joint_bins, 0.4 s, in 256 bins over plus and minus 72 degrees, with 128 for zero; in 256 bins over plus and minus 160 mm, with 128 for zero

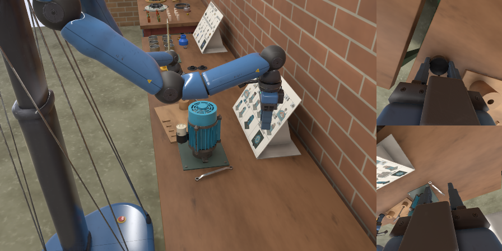R joints 0 41 68 0 -109 15, 659 -216 283, 0 0 -100, -26 -97 0, 43. L joints 40 17 59 7 -62 -25, 470 519 22, 25 8 -96, 31 -95 0, 45. Torso joints 784. Base. Camera 284 -1138 906, 11 83 -55, 99 -14 -2

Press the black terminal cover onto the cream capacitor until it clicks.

128 128 128 128 128 128 116 126 121 149 127 114 132 105 128 128 128 128
